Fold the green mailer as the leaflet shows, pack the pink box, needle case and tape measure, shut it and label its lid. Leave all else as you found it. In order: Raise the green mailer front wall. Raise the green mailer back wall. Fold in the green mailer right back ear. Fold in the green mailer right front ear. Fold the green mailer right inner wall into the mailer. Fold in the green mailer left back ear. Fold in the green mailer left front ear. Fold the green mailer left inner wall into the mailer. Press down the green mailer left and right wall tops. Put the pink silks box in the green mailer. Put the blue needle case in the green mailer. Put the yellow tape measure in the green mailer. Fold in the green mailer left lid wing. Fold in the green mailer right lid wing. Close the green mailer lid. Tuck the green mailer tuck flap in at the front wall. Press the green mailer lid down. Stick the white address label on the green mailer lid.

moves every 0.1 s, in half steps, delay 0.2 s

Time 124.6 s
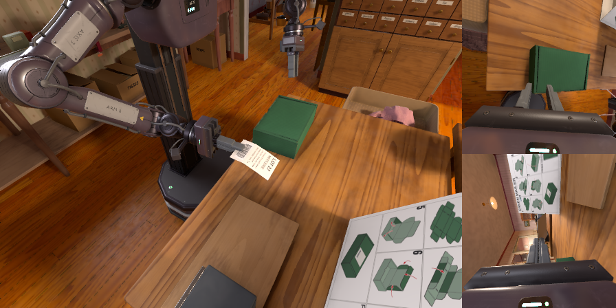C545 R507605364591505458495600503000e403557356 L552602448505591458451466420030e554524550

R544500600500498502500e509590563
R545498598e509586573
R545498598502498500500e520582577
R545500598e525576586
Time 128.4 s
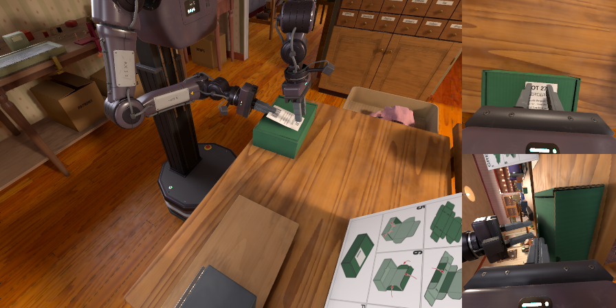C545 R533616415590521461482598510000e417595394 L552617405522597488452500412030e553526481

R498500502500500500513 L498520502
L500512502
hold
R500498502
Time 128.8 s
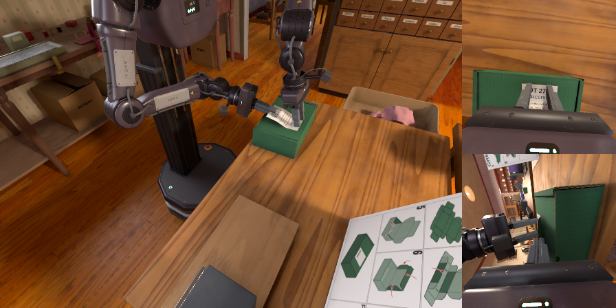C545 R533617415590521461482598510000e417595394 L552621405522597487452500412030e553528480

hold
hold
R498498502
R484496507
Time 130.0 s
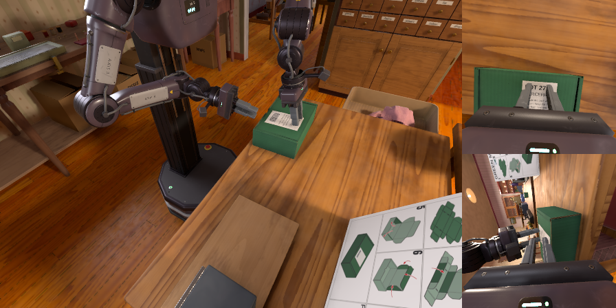C545 R514613407590521461481598510013e400585385 L549619406522597487452500412030e553527481

L479512514
L490518508e497506495
L495516505e495500493
L497512504e498504498
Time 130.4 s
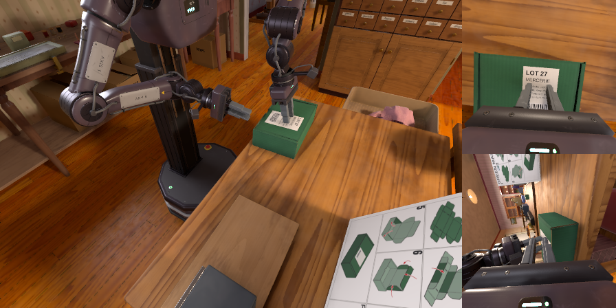C545 R511612405590521461482598510013e398583382 L544621409523597487452500412030e554528482

L495510505
L491498506
L482486511
L470484517e500480498
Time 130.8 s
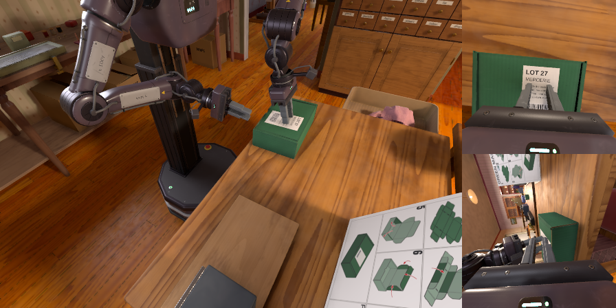C545 R511612405590521461482598510013e398583383 L543621410523597487452500412030e554527481

L461490523e497474493
L468502520e497488493
L479512514
L490516508
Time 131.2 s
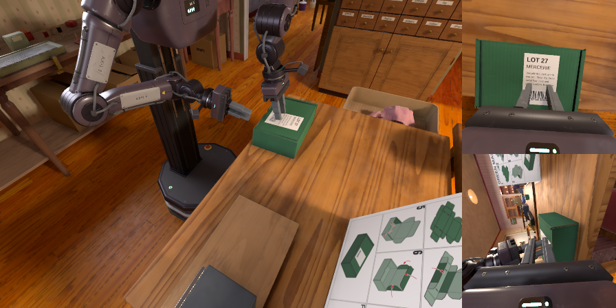C545 R511612405590521461482598510013e398583383 L536620413523597487452500412030e553523481

L495518505
L497512504
hold
hold
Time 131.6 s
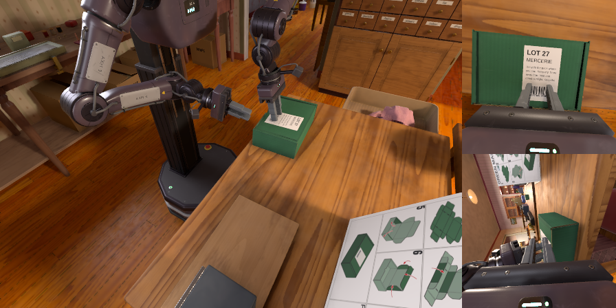C545 R511612405590521461482598510013e398583383 L535621414523596487452500412030e553525481

hold
hold
R500500502
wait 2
R491486480500500500540 L497490507
R482472456500500500540 L495468513500500500530e503474507
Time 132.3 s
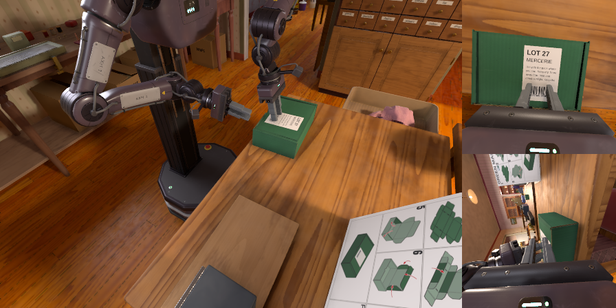C545 R511612405590521461482598510013e398583383 L535621414523597487452500412030e553525481

R471458436500500500540 L498444530e506440521
R463452424500500500540 L500432553500500500500e509426538
R468456433500500500540 L505438570e514438557
R481466452498500500533 L509448581e512436569
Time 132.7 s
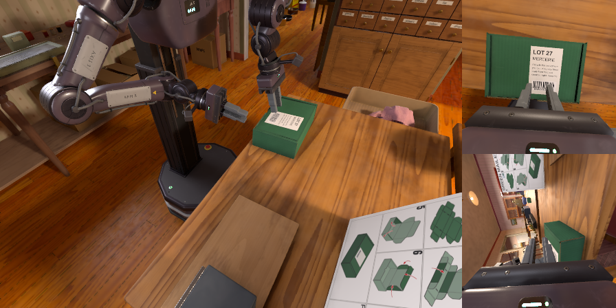C545 R504603389590521461482598511034e393569370 L535609422523596487452500412030e555514486

R492482476 L511454585e508444575
R497494495 L509456581
L506464564
L504474543
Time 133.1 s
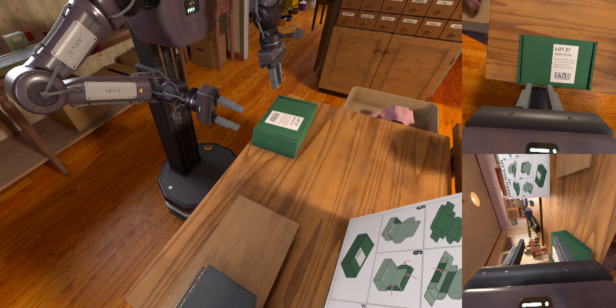C545 R503600384590521461482598510060e392560364 L537599440523597487452499412040e557502503

L502486523
hold
hold
hold
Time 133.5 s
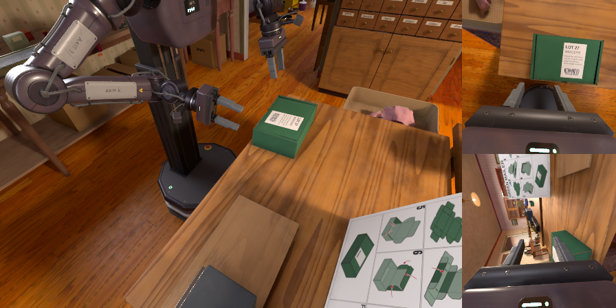C545 R503600384590521461482598510060e392560364 L537596444523597487452500412060e557500510

L500500502
hold
hold
hold
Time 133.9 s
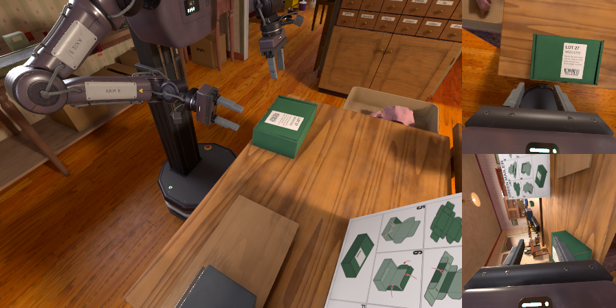C545 R503600384590521461482598510060e392560364 L537597444523597487452500412060e557500510

hold
hold
hold
hold
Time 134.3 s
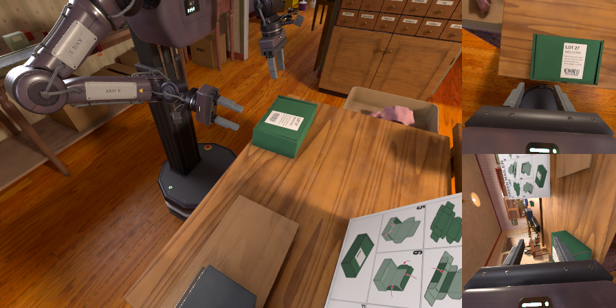C545 R503600384590521461482598510060e392560364 L537597444523597487452500412060e557500509

done
